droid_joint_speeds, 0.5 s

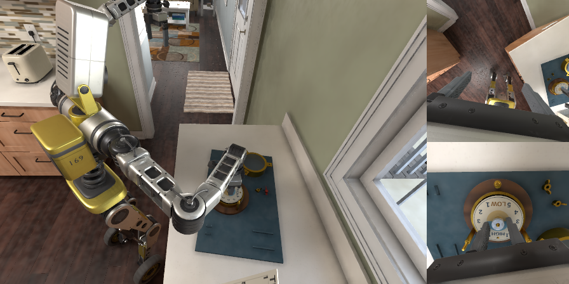R joints 91 95 -97 110 -92 85 -123, 323 -466 74, 0 0 -100, 67 74 0, 36. L joints 141 6 -133 35 -35 115 -158, 487 154 465, 0 0 -100, 0 -100 0, 110. Torso joints 458. Base. Camera -151 -737 846, 56 45 -69, 67 -74 6

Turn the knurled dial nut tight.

[-0.01, -0.01, 0.01, -0.01, 0.01, 0.00, -0.10, 0.87, 0.00, 0.00, 0.00, 0.00, 0.00, 0.00, 0.00, 0.00, 0.000, 0.000, 0.000, 0.000]
